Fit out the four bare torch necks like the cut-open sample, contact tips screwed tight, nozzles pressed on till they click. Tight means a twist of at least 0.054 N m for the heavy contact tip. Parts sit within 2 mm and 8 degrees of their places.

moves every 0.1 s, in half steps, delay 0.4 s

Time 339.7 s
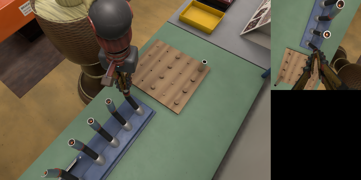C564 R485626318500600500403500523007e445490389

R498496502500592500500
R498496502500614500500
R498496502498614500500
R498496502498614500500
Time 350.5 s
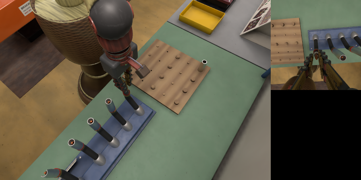C564 R485626318500600500442500418018e445490389

R498496502500386500500
R498498502502386500500
R498496502502386500500
R498496502500384500500
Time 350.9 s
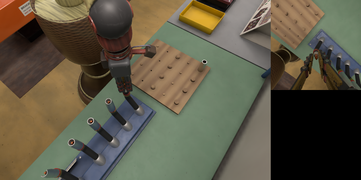C564 R485626319500600500531500405018e445490389

R498496502500384500500
R498498502500386500500
R498496500500386500500
R498496502500386500500
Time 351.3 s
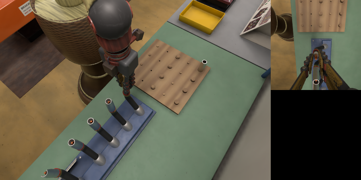C564 R485626318500600500592500460018e445490389

R500496502500384500500
R500498502500384500500
R500498500500386500500
R498496500500386500500
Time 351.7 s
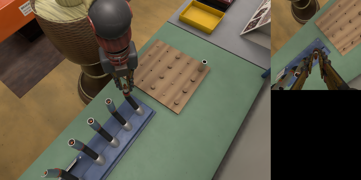C564 R484626318500600500595500532018e445490389

R500496502500384500500
R500496502500384500500
R500496502500386500500
R500496502500386500500
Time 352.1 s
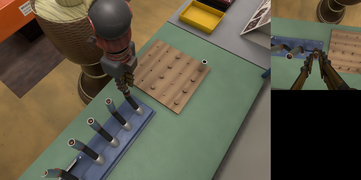C564 R484627318500600500539500592018e445490389

R500498504500386500500
R500498504500390500500
R500496504500412500500
R500496502500440500482
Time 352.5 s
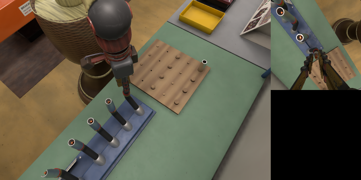C564 R485626318500600500457500590018e445490389

R498496502500470500500
R498498502500490500500
hold
hold
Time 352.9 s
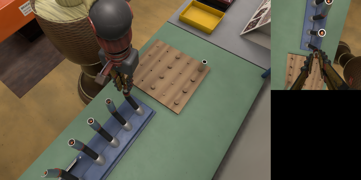C564 R485626318500600500405500531018e445490389

hold
R500494502
hold
hold
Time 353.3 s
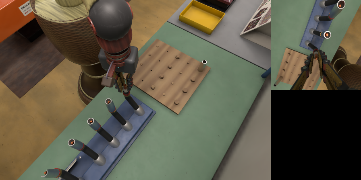C564 R485627318500600500403500522012e445490389

hold
hold
hold
hold
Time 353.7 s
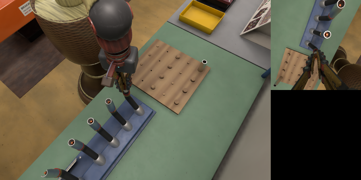C564 R485627318500600500403500523007e445490389

hold
R500492502
R500490502
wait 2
R500490502500546500500
R500490502500590500500
R498490502498610500500
R498490502498612500500
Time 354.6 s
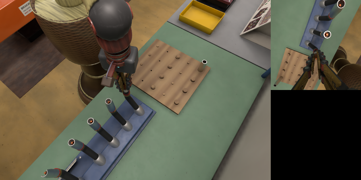C564 R485627318500600500403500523007e445490389

R498490504500612500500
R498490504500612500500
R498490504500612500500
R498490504500612500500
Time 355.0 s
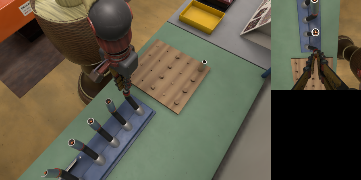C564 R485627318500600500427500568007e445490389

R498490504500612500500
R499490506500610500500
R501490506500610500500
R501490506500612500500
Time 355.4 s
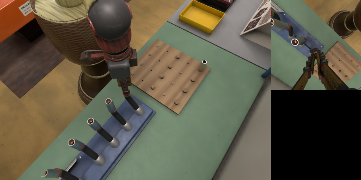C564 R484627318500600500500500600006e445490389

R501490506500612500500
R501490506500612500500
R501490506500612500500
R503490506500612500500
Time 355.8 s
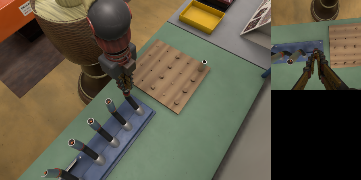C564 R484627318500600500573500569006e445490389

R503490506500612500500
R503490506500612500500
R503490506500612500500
R502490504500612500500
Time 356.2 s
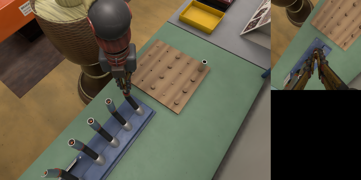C564 R484627318500600500600500493006e445490389

R502490504500610500500
R502490504498608500500
R502490504498594500500
R502490504500574500500
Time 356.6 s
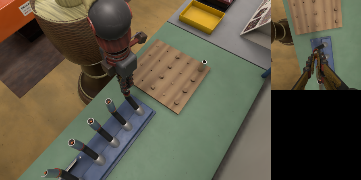C564 R484627318500600500563500422006e445490389

R502490502500554500500
R502490502500540500500
R502490504498522500500
R500496502500494500500
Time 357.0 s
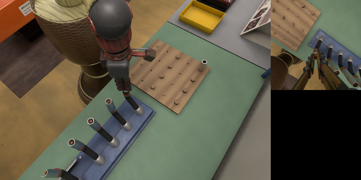C564 R484627319500600500492500400006e445490389

hold
hold
hold
hold
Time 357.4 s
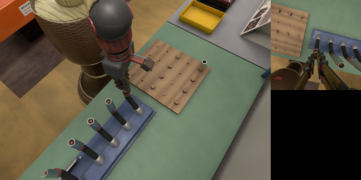C564 R485627319499600500463500407007e445490389

R500496502498508500500
R500494500498518498500
R500494500498524498500
R498496502500496500500
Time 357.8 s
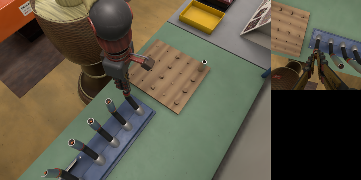C564 R485627318500600501467501405006e445490389

hold
hold
hold
hold
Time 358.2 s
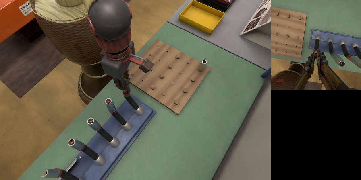C564 R485627319500600500460500408007e445490389

R500496502500498500515
R500496502500498500514
hold
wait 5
R498498504
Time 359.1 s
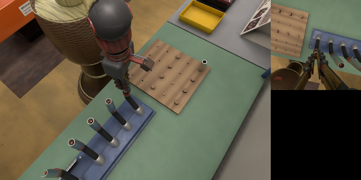C564 R485627318500600501464501407006e445490389

hold
hold
hold
hold
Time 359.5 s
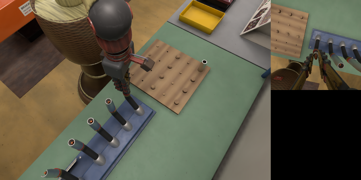C564 R485627318500600501464500407020e445490389

hold
R498500504
hold
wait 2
R500476502498500500500
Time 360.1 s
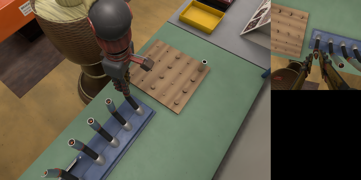C564 R485627318500600501464501407021e445490389

R505456506498498500500
R530448519498480500500
R560458534500458500514
R587480548500440500500
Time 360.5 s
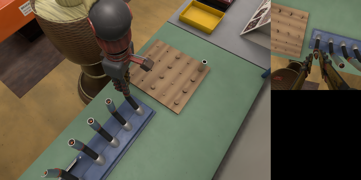C564 R484627319500600501464501407021e445490389

R602504557500432500500
R606520560502428500500
R606524558502422500500
R604526558500418498500
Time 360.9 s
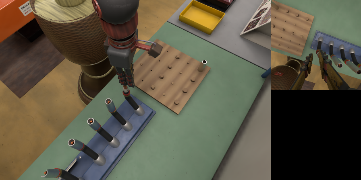C564 R490619322500600500478499402021e446487394

R602530559500416498500
R602534559502414498500
R602538557502414500500
R600540555502416498500
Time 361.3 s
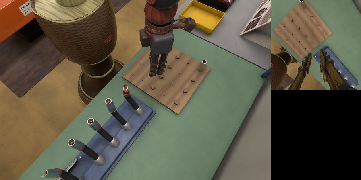C564 R516623335499600500538500407035e459491397

R600542555502420498500
R598548553502424498500
R593554551502430498500
R585560546502438498500
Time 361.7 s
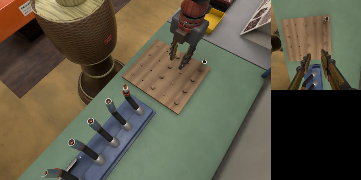C564 R535629346498600499580501441035e470496397

R570562537500448496500
R544554524500468496500
R521540512
R506520503
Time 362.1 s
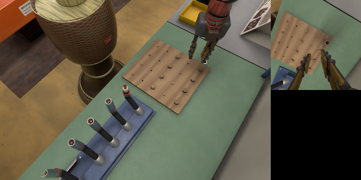C564 R556640357498600500600502492035e485506399

hold
hold
hold
R498498498
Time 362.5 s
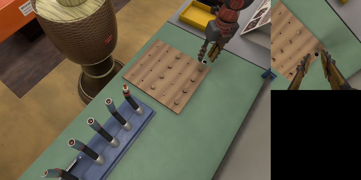C564 R568652363499600499598501518035e495516399

hold
R496498496
R495496494
hold
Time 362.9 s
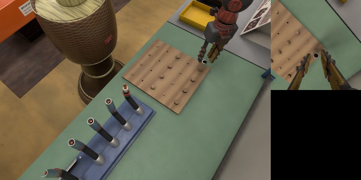C564 R568653364500600499598500517035e495516399

hold
hold
R500500500
R500504500
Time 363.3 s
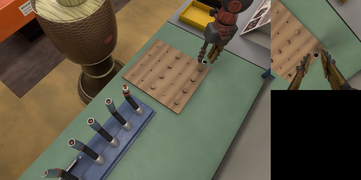C564 R568653363500600499599500517035e495516399

R500516498
R498528498
R496544500
R498550500
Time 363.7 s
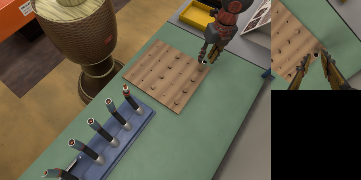C564 R568653363500600499599500517035e495516399

R498542500
R496526500
R496510500
hold
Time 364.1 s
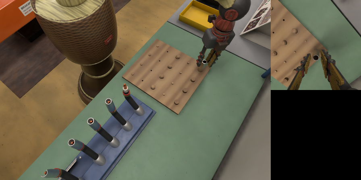C564 R568661363499600500599501517035e497520398

hold
R498496500502498500477
hold
hold
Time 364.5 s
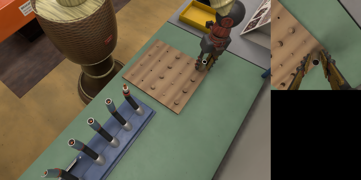C564 R568667363500600499599500517035e499524397

hold
hold
hold
hold
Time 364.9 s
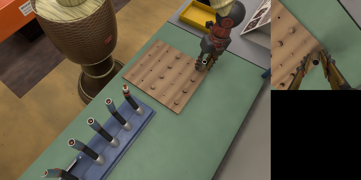C564 R568667363500600500598500518030e499525396

hold
hold
hold
hold
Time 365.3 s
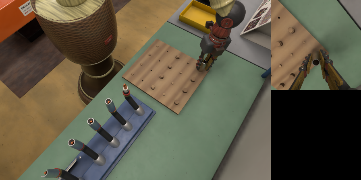C564 R568667363500600500598500518024e499524396

hold
R496494500
hold
hold
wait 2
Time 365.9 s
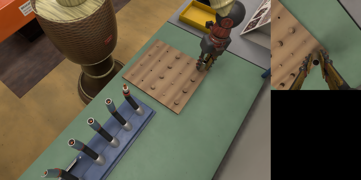C564 R568667363500600500598500518024e499524396

R496474500500482498500
R492450497500462498500
R471424487500448500500
R447412473500442502500
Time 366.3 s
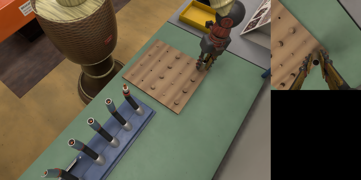C564 R568666363500600500598500518024e499524396

R426410459500436500500
R413416452500432502500
R405426449500428502500
R405430449500424502500
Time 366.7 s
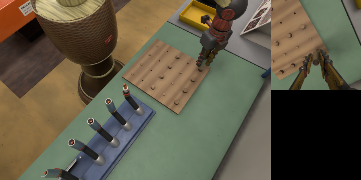C564 R564656361500600500589500545024e495518397

R401436447500422502500
R398438445498422504500
R396440444498424504500
R394442444500424502500
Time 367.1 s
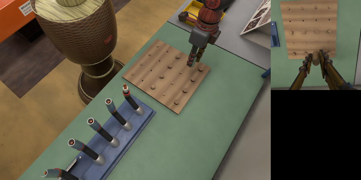C564 R544637350501600500549499587024e476501396

R394446444500426502500
R394448444500428502500
R392452444500434502500
R394454442498438502500
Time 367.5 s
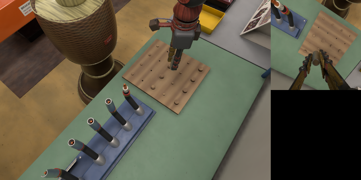C564 R523625338501600500495500600024e461492396

R394462444498444502500
R403472449498452502500
R426488463500472502500
R454502476
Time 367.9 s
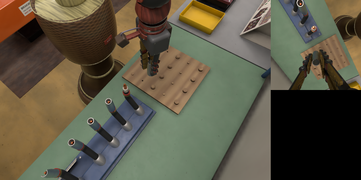C564 R504617328501600501453500588024e451488396

R479506490
R494500499498500502500
hold
hold
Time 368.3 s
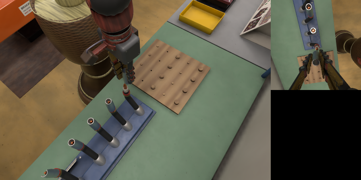C564 R485613318501600501431500572024e442486394

R496496502
hold
R498498502
R500498504
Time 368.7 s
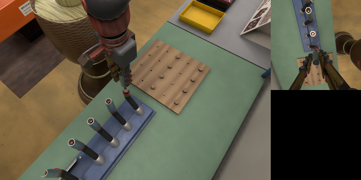C564 R485613318500600500430500572024e442486394

hold
hold
hold
R498500504
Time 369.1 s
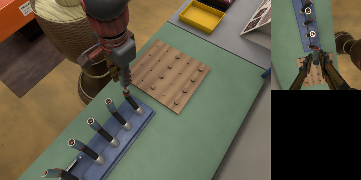C564 R484614317500600500431500572024e442486394

R499504506
R499512506
R498522504
R498534502
R498540502
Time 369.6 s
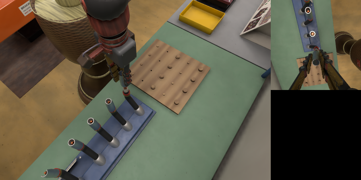C564 R485614318500600500431500572024e442486394

R498538502
R498530502
R500512502
R500500504
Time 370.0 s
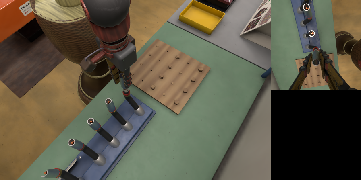C564 R484619318500600500431500572024e443488392

hold
R498496504
hold
hold
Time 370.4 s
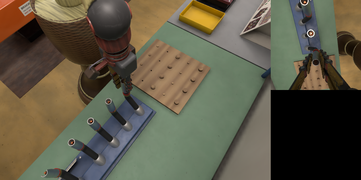C564 R484626318500600500431500572024e445490389

R500496502
hold
R500496504
hold
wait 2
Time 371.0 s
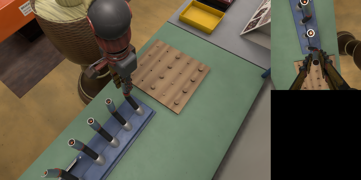C564 R484626318500600500431500572024e445490389

R500498502
R500502502
R498504502
R498506502
R500508502
R500510502
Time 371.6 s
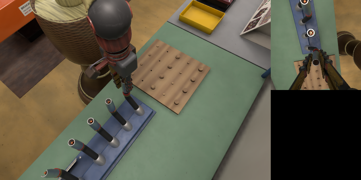C564 R485626318500600500431500572024e445490389

R500512502
R498510502
R498510502
R498512504
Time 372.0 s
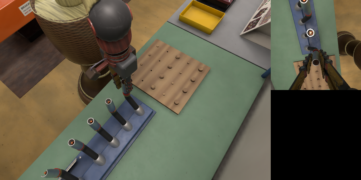C564 R484628318500600500431500572024e446491388

R498516504
R498520504
R498520504
hold
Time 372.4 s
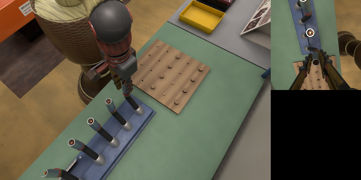C564 R484629318500600500431500572024e446491388

hold
R500498504
R500490502
hold
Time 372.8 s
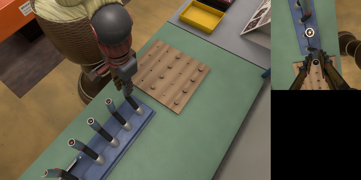C564 R484631318500600500431500572024e446492387

hold
hold
R500492502
R500496502498500500515
R500496502498500500511
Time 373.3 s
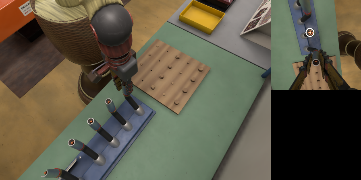C564 R484631318500600500431500572024e446492387

hold
R500496502500500498500
hold
hold
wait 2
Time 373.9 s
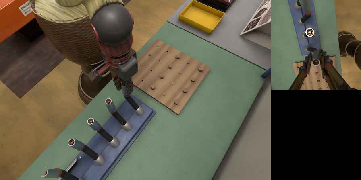C564 R485631318499600500431500572026e446492387

R498480504
R498456504500500500535
R500428502
R499412506
